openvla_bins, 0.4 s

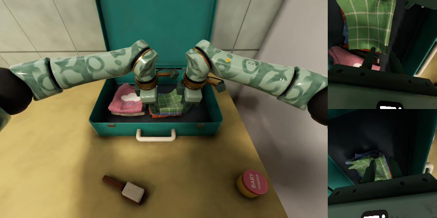R 77 -13 550, -11 56 82, 1 82 -57, 34. L -35 -13 549, 11 56 82, 2 82 -57, 37. Base. Head 0 48. Camera 1255, 0 -67 -74

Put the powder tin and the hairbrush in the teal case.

128 111 102 124 127 127 79 128 111 102 124 128 128 85 128 128 128 128 128
